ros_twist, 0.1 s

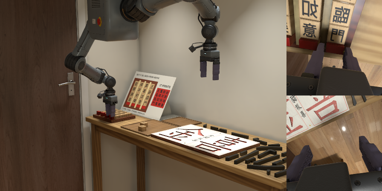R 325 -399 382, 0 0 -100, 0 -100 0, 94. L 118 415 50, 0 0 -100, 24 -97 0, 39. Base. Camera -797 -2146 692, 40 90 -19, 91 -41 -2

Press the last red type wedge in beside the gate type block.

right_twist: {linear: {x: 0.000, y: 0.000, z: 0.000}, angular: {x: 0.00, y: 0.00, z: 0.00}}
right_gripper: {position: 0.094}
left_twist: {linear: {x: 0.001, y: 0.016, z: 0.138}, angular: {x: 0.00, y: 0.00, z: 0.00}}
left_gripper: {position: 0.079}
cmd_vel: {linear: {x: 0.000, y: 0.000}, angular: {z: 0.00}}
